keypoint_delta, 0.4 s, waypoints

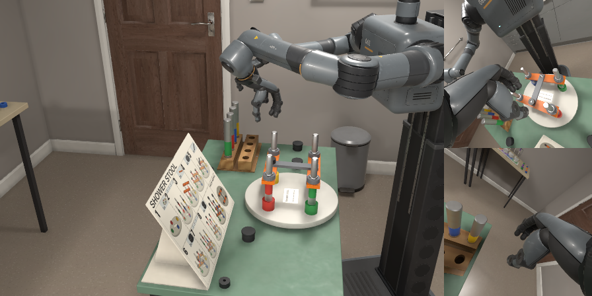R 95 682 1870, 0 100 1, -93 0 38, 49, tips 17 14 124, 26 79 124, 6 80 125, -13 41 67. L 120 560 1295, 0 100 0, -79 0 -61, 47, tips 17 -15 123, 26 -79 125, 6 -79 125, -13 -40 66. Base. Camera 916, -1 46 89, 100 3 0

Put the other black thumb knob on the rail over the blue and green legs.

R500500500496500502504500498t500500500i500500500m500500500r500500500 L477515441526501486475500516t500500500i500500500m500500500r500500500 B500500500
